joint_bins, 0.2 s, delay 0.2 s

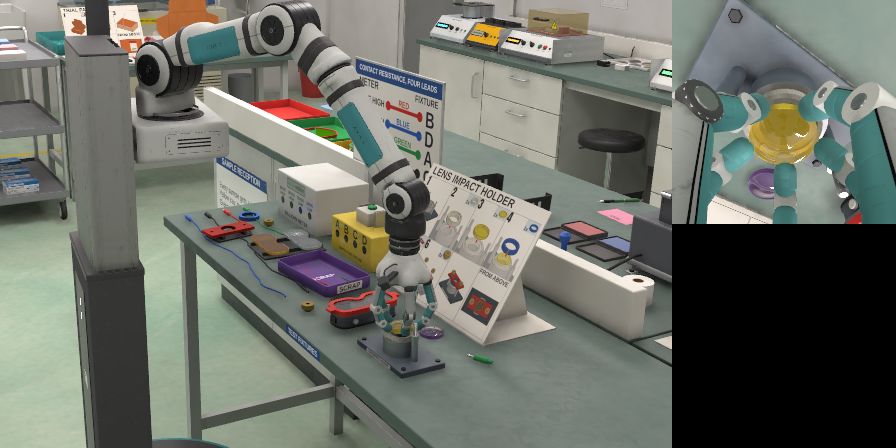R joints 58 65 76 0 39 -137, 387 -530 73, 0 0 -100, 19 98 0, 46, tips 0 -29 146, 28 -9 146, 18 25 146, -18 27 146, -30 -9 146. Torso joints 855. Base. Camera -374 -2093 861, 35 88 -32, 93 -36 2

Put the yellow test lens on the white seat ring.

128 128 128 128 128 128 50 128 128 128 128 128 128 128 128 128 128 128 128 128 128 128 128 128 128 128
